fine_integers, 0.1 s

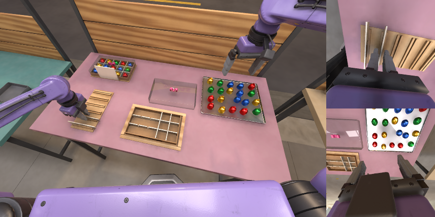R 503 -304 1104, 0 0 -100, 0 -100 0, 94. L 451 369 886, 0 0 -100, 97 -25 0, 17. Base. Head -2 58. Camera 119 -2 1461, 53 -2 -85, -3 -100 0
50256,-30372,110402,-31415,1,-13,9400,45082,36906,88557,-24810,-19246,61,1702,0,0,0,-346,10109

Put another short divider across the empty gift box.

50246,-30377,110405,-31415,0,-16,9400,45008,36887,88005,-24875,-19156,-118,1702,2,0,3,-345,10102
